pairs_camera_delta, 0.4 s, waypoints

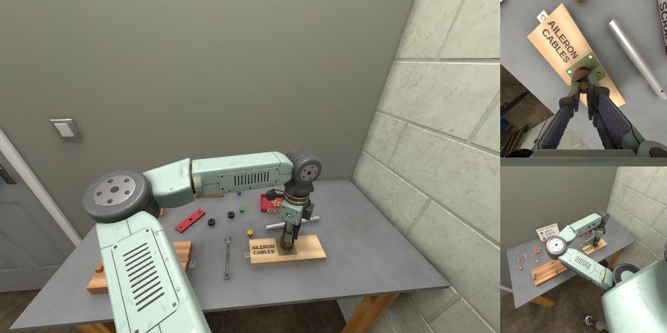R 121 208 548, 0 86 51, 51 -44 74, 10. Base. Camera 548, 0 -86 -51

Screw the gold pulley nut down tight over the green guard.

position x=-3 y=+1 z=-1 rotation rx=+0.0 ry=+31.9 rz=+19.0 grip=-10
